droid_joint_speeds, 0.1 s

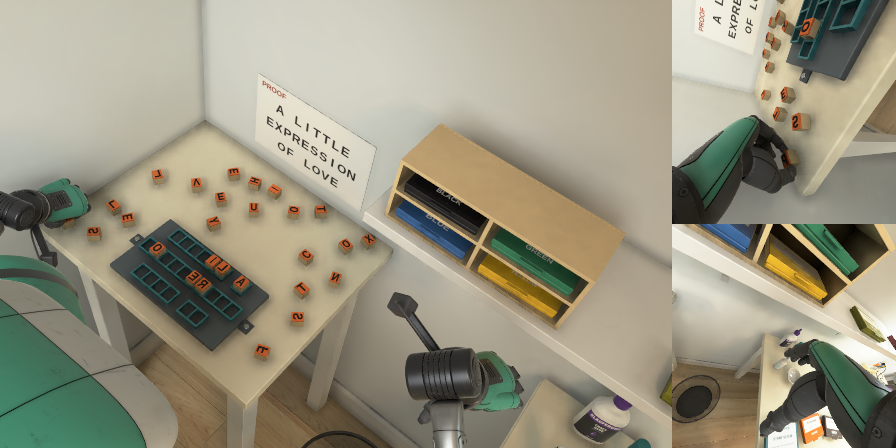R joints 82 30 -64 102 -132 95 -120, 544 -54 273, 0 0 -100, 100 0 0, 96, tips 15 -12 123, 21 106 124, 4 106 125, -13 107 122, -28 104 102. L joints -43 15 60 113 44 -48 -38, 158 656 22, -10 47 -88, -98 -21 0, 11, tips 15 -29 124, 15 -65 125, 7 -44 74, -10 -41 66, -21 -39 59. Torso joints 280. Base. Camera 132 -235 1060, 39 50 -77, 87 -47 13

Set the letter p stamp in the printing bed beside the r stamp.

[0.00, 0.00, 0.00, 0.00, 0.00, 0.00, 0.00, 0.00, 0.000, 0.000, 0.000, 0.000, 0.000, 0.000, 0.000, 0.000, 0.000, 0.000, 0.000, 0.000, 0.000, 0.000, 0.000, -0.06, 0.03, 0.10, 0.11, 0.06, -0.12, 0.05, 1.00, 0.000, -0.022, -0.006, 0.000, 0.018, -0.006, 0.000, 0.000, 0.000, 0.000, 0.000, 0.000, 0.000, 0.000, 0.000, 0.000, 0.000, 0.000, 0.00]
